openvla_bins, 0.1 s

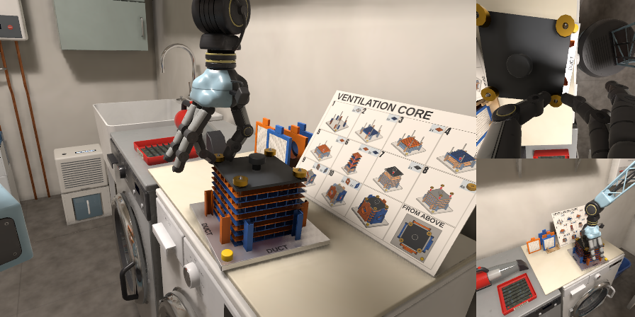R -39 -12 669, -3 94 35, -90 12 -41, 17, tips 0 -21 174, 30 99 175, 0 19 177, -30 102 174. Base. Camera 402, 3 -93 -36

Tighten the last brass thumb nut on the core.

128 128 128 129 141 134 3 128 128 128 128 128 128 128 128 128 128 128 128 128 128 128
